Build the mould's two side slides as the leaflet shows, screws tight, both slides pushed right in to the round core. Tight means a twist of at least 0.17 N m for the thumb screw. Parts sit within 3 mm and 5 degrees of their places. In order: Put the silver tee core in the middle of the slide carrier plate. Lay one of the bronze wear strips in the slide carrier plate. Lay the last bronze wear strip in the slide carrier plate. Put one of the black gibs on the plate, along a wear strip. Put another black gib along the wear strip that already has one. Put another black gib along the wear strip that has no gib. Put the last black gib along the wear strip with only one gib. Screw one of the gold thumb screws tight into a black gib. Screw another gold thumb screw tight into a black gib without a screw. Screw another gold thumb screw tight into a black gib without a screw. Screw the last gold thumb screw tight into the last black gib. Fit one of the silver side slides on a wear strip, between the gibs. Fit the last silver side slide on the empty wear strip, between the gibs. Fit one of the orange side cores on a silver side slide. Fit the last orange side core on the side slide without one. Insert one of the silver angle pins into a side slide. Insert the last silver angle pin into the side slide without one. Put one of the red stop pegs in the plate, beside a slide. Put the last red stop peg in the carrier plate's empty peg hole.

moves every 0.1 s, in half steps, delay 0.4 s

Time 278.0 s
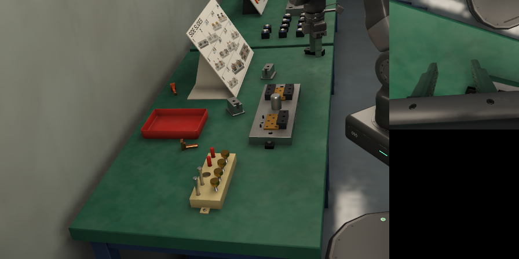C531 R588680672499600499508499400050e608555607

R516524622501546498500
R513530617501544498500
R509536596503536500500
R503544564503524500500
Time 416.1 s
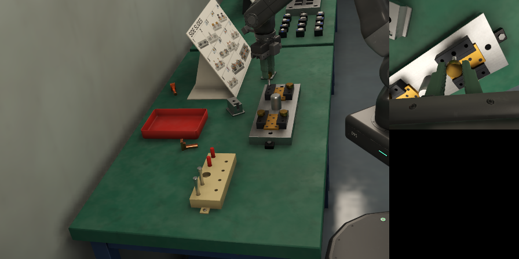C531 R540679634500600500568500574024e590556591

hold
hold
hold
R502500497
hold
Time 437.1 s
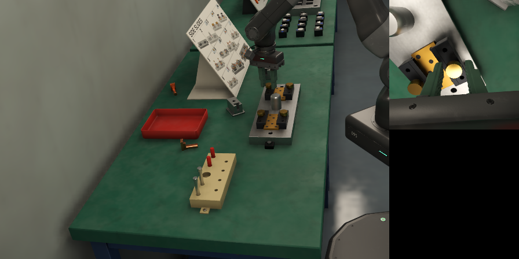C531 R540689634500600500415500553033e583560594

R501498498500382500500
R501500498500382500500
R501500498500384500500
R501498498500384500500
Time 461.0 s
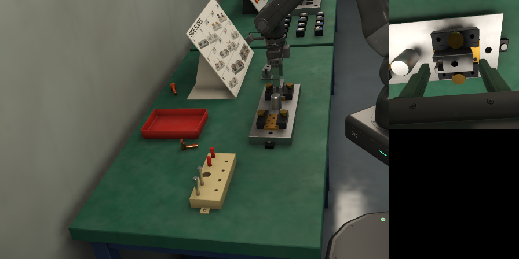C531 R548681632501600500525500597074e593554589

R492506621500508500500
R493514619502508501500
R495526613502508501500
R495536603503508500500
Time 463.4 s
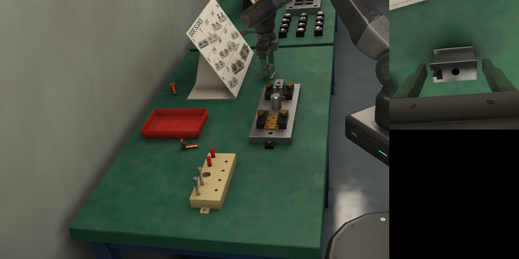C531 R545698688500600500538500592084e579578627

R501498498500500500460
R501498498500500500460
R501498498500500500490
R501498498500500500490
R501498498500500500490
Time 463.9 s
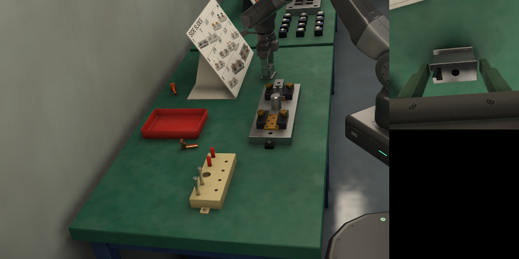C531 R545699688500600500538500592065e579579627

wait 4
R501488498
R500474497500498500500
R499452492500494500500
R499436482500488500500
R497422459500470500500
R493420434500448500500
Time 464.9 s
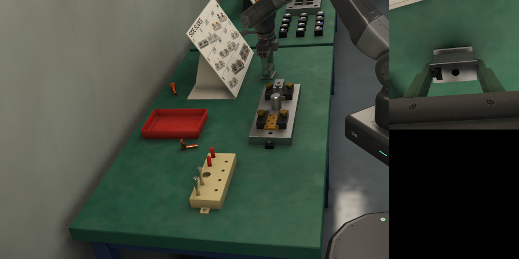C531 R545698688500600500538500592064e579578627

R492432407500428500500
R492446387500414500500
R490458377500406500500
R489468375500404500500
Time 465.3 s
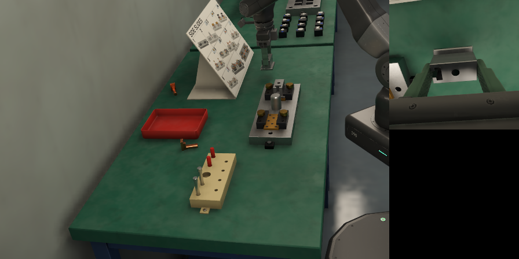C531 R544684682500600500521500598064e582571620

R489476375498402499500
R489482372497400500500
R489486372497400500500
R489488372500400500500
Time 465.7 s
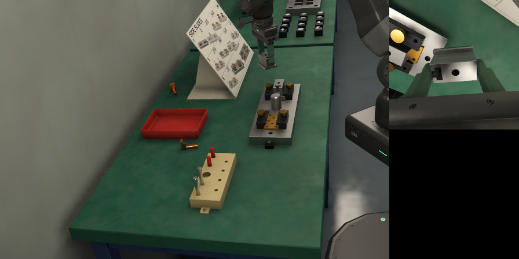C531 R541674658500600501457500590064e588560603

R489490372500400500500
R490494370498400499500
R489498372497400500500
R487502370499400502500
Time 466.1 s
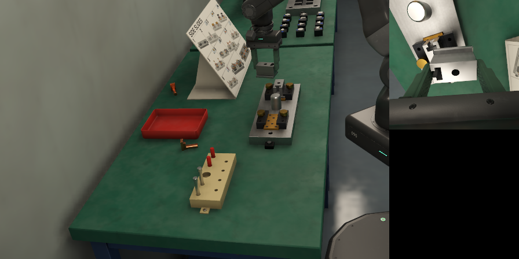C531 R538671630500600500407500536064e594554588

R489506372500402500500
R490510373498402499500
R490518383497410500500
R491526399497422500500
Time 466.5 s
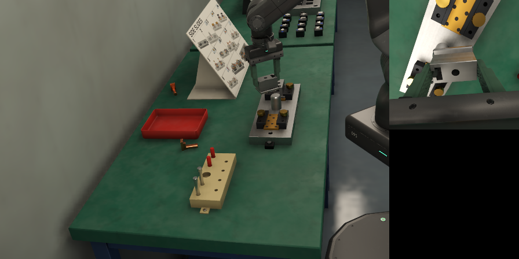C531 R535671602500600500407500462064e599551576

R496536428500444500500
R496540456500466500500
R498532480499484502500
R499520494
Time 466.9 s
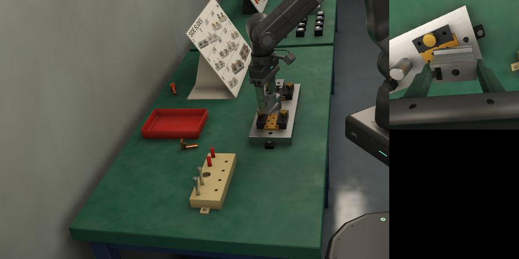C531 R533675576500600500454500411064e598551567

R503508500
R503500500
hold
hold
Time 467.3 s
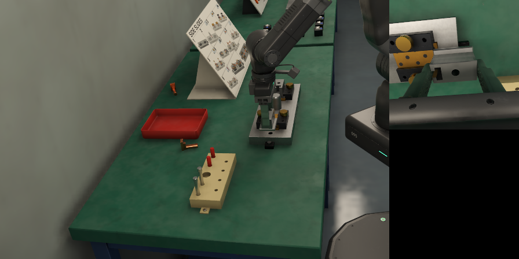C531 R531683568500600500475500403064e592553563

R503502500
R504512501
R503516500
R502514501
R503508500
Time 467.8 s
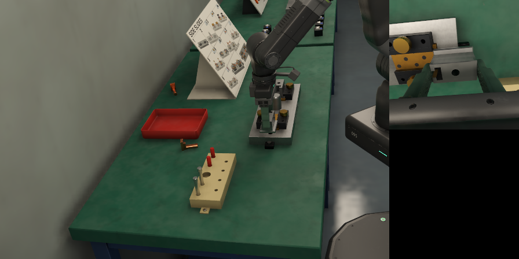C531 R532684568500600500475500403064e590554562

R503504500
R503500505
R504496508
R504494508
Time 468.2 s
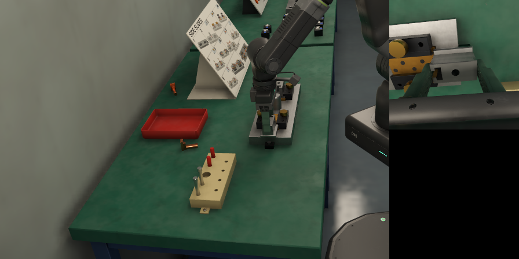C531 R532688568500600500475500403064e587555562

R505494507
hold
R503496502501500498500
hold
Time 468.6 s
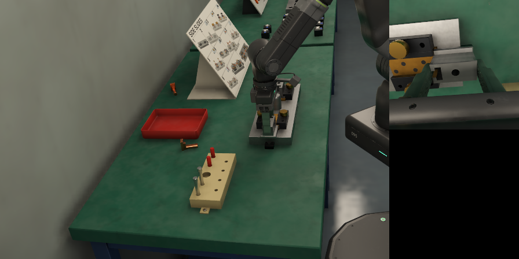C531 R532689569500600500475500403064e586556562

hold
hold
hold
hold
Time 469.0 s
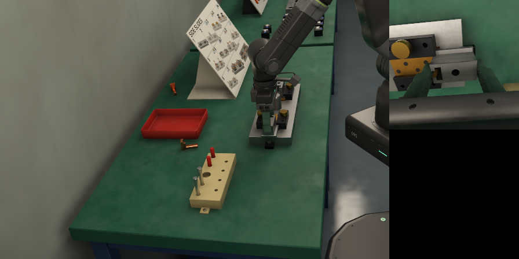C531 R532689570500600500475501403064e586556562

hold
R504494501
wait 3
R506494512
R510494526
R511494534
R512494537
R512494537
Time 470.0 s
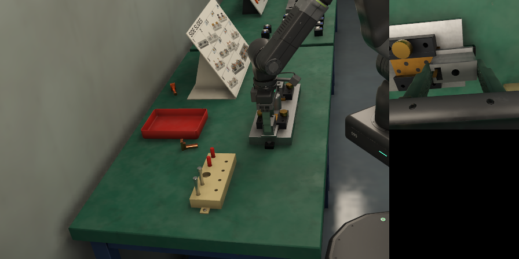C531 R532689570500600500475500403064e586556562

R511494534500500500500
R510494533
R511494531
R509494527
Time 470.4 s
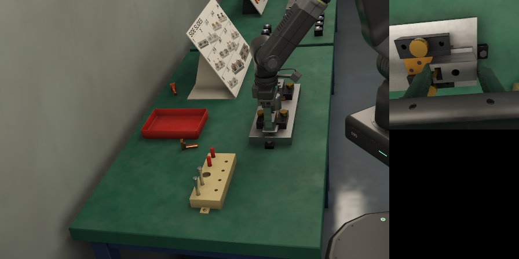C531 R534689577500600500475500403064e587555565

R508494522
R506494515
R505494509
hold
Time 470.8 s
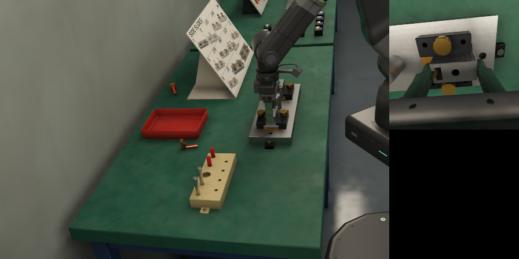C531 R536689584500600500475500403064e587555569

hold
hold
R503498500500500500514
R503498500500500500510
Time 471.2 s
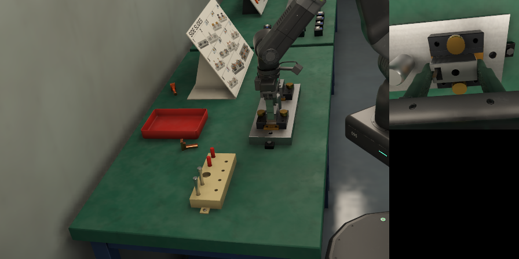C531 R537689588500600500475500403064e588555571

hold
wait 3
R501494498
R501482498
R501468498
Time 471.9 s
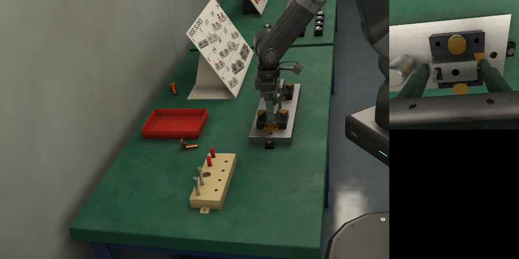C531 R537689588500600500475500403075e588555571

R500460500
R487454497500498500500
R467448494500496500500
R439452487500492500500
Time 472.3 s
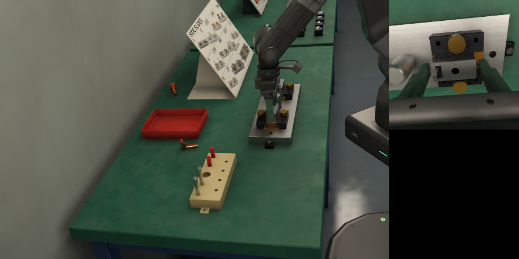C531 R537687588500600500475500403074e589554571

R408462481500490500500
R388474478500488500500
R380486477500486500500
R378494478500486500500
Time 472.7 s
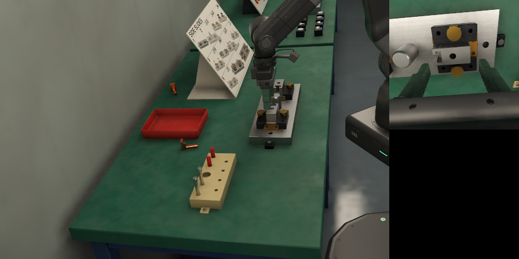C531 R533678587500600500476500403074e595552570

R378500478500486500500
R379506476500486500500
R380512477499488502500
R385522478499488502500
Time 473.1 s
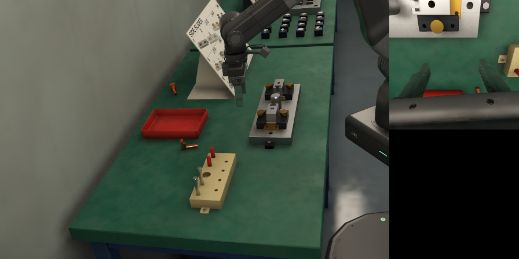C531 R510671583500600500485500401074e583557569

R396534480500488503500
R420544483500490503500
R452548490
R478544496
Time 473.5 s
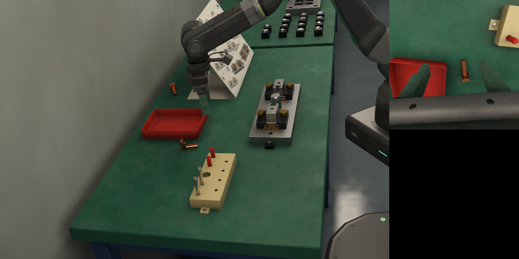C531 R483673579501600500495500400074e563570567

R494532498
R501518498
R503504500500498500500
hold
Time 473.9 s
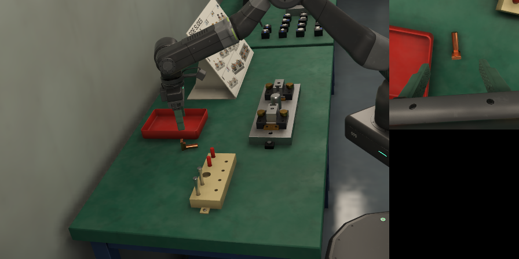C531 R465682576501600500502500400074e548584565

R503498500
hold
R501504498500500500466
R500514497
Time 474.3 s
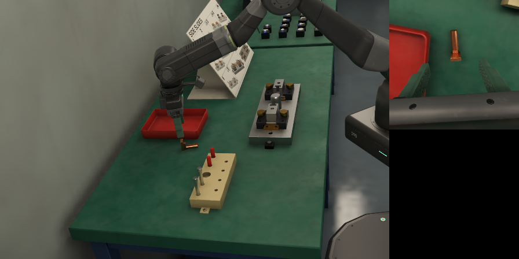C531 R464687576501600500503500400074e546587565

R498522496500500503500
R498524496
R500524497
R501524498500500500500
R501522498
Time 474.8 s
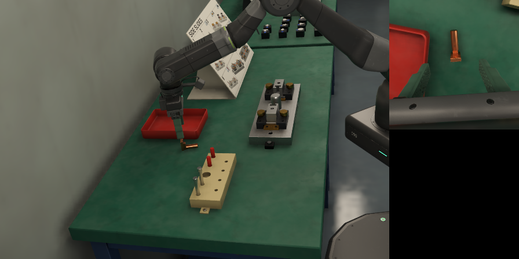C531 R464689575501600500503500400074e545588564

R503520500
R503514500
R503508500
R501504498
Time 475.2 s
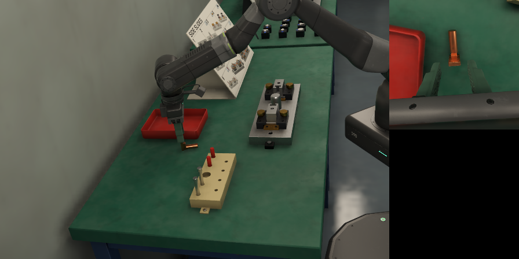C531 R463694575500600500503500400040e543590564

hold
hold
R503498500500500500460
hold
